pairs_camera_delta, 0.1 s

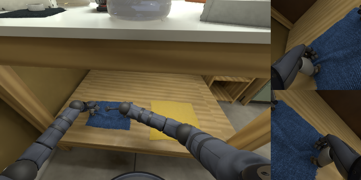R -73 170 786, -1 74 68, -3 -68 73, 34, tips 15 24 124, 21 72 125, 4 73 125, -13 73 122, -27 75 109. L -292 164 795, 0 74 67, -7 67 -74, 25, tips 16 -31 122, 21 -70 124, 4 -72 124, -13 -71 122, -27 -73 110. Base. Head -14 42. Camera 908, 0 -74 -67

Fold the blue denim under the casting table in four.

R: position x=+1 y=+7 z=+1 rotation rx=-0.4 ry=+0.2 rz=-0.2 grip=-8 thumb thumb_x=+1 thumb_y=+9 thumb_z=-2 index index_x=+0 index_y=-6 index_z=-1 middle middle_x=+0 middle_y=-3 middle_z=-1 ring ring_x=+0 ring_y=-5 ring_z=+0 little little_x=+0 little_y=-5 little_z=+0 | L: position x=-1 y=+7 z=+0 rotation rx=-0.2 ry=+0.0 rz=+0.0 grip=-17 thumb thumb_x=+1 thumb_y=-10 thumb_z=-2 index index_x=+0 index_y=+8 index_z=-1 middle middle_x=+0 middle_y=+5 middle_z=+0 ring ring_x=+0 ring_y=+4 ring_z=+0 little little_x=+0 little_y=+4 little_z=+0 | base forward=+0 left=+0 turn_left=+0.0 | head pan=-0.2 tilt=+0.1
